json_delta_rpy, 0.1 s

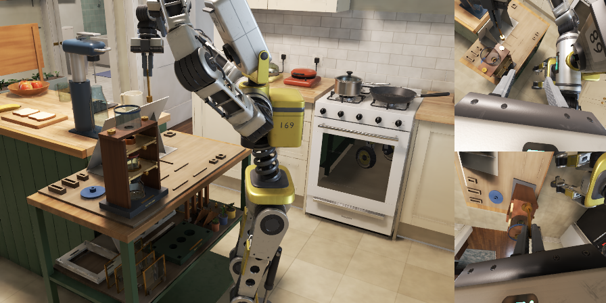R 419 -120 483, 0 26 -97, -100 2 1, 7. L 285 120 656, -7 -57 -82, -99 13 0, 60. Base. Camera 130 1378 804, 0 -92 -38, -100 0 1

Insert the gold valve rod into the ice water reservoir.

{"right": {"position": {"x": 12.0, "y": 20.4, "z": 10.9}, "rotation": {"roll": -0.2, "pitch": 0.0, "yaw": -1.2}, "grip": 0.00}}
